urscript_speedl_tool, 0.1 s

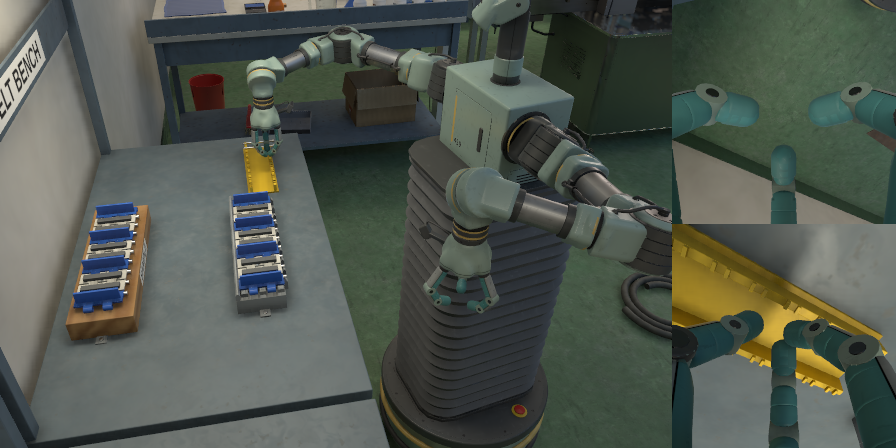R -217 865 1599, 0 100 -1, 18 -1 -98, 12, tips 0 -24 147, 8 4 147, -8 4 147. L 220 750 804, 0 100 -1, 26 1 97, 36, tips 0 26 132, 23 -13 132, -22 -13 132. Base. Camera 942, -1 58 81, 100 1 0

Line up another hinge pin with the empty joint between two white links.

speedl(in_tool([-0.032, -0.241, 0.014, 0.00, 0.00, 0.00]), a=5) # right
rq_move(234) # right
set_thumb([0.000, 0.000, 0.000]) # right
set_index([0.000, 0.000, 0.000]) # right
set_middle([0.000, 0.000, 0.000]) # right
speedl(in_tool([0.000, 0.000, 0.000, 0.00, 0.00, 0.00]), a=5) # left
rq_move(191) # left
set_thumb([0.000, 0.000, 0.000]) # left
set_index([0.000, 0.000, 0.000]) # left
set_middle([0.000, 0.000, 0.000]) # left
set_base([0.000, 0.000, 0.00])
